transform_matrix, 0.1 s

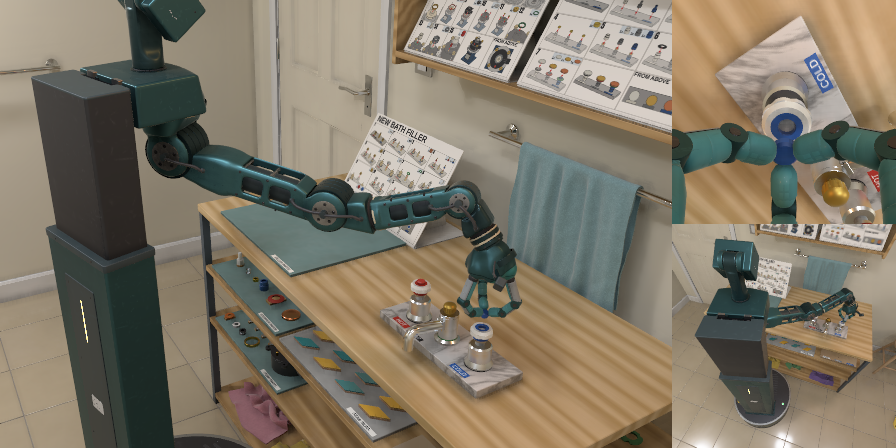R 374 -592 142, 0 0 -100, -22 98 0, 14, tips 0 -15 136, 14 8 137, -13 7 137. Base. Camera -702 -1206 899, 65 63 -42, 70 -72 1
matrix: -0.976 -0.219 -0.003 0.374 -0.219 0.976 0.001 -0.592 0.003 0.001 -1.000 0.142; gripper: 0.014; thumb: 0.000 -0.015 0.136; index: 0.014 0.008 0.137; middle: -0.013 0.007 0.137
base: 0.000 0.000 0.000

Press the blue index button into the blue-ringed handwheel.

matrix: -0.976 -0.219 -0.003 0.374 -0.219 0.976 0.001 -0.591 0.002 0.001 -1.000 0.137; gripper: 0.000; thumb: 0.000 -0.004 0.129; index: -0.004 -0.002 0.121; middle: 0.004 -0.002 0.122
